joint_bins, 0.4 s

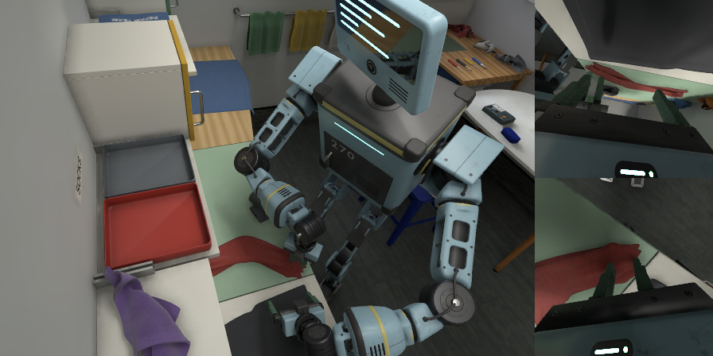R joints 74 5 -81 95 52 -96 63, 369 53 32, 0 0 -100, -36 93 0, 31. L joints 87 34 -83 68 123 -76 -97, 502 134 79, -36 -66 -67, 88 -48 0, 110. Torso joints 443. Base. Camera 854 272 1012, -51 -42 -75, -72 69 10

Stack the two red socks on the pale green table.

125 128 126 124 125 132 126 72 128 128 128 128 128 128 128 255 128 128 128 128
